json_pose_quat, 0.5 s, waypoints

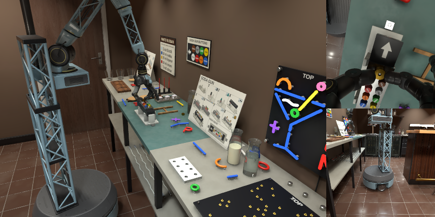R 476 -261 1010, 0 0 -100, 100 1 0, 14, tips 0 -21 158, 30 99 175, 0 16 161, -30 98 175. Base. Camera -292 -1567 1554, 54 76 -37, 81 -58 0
{"arm": {"position": [0.476, -0.261, 1.010], "rotation": [0.002, 0.703, 0.712, 0.000], "gripper": 0.014, "thumb": [0.000, -0.021, 0.158], "index": [0.030, 0.099, 0.175], "middle": [0.000, 0.016, 0.161], "ring": [-0.030, 0.098, 0.175]}, "base": [0.000, 0.000, 0.000]}

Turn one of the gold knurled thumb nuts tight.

{"arm": {"position": [0.476, -0.262, 1.009], "rotation": [0.000, 0.957, 0.291, 0.004], "gripper": 0.000, "thumb": [0.000, -0.007, 0.151], "index": [0.030, 0.096, 0.176], "middle": [0.000, -0.006, 0.148], "ring": [-0.030, 0.094, 0.177]}}
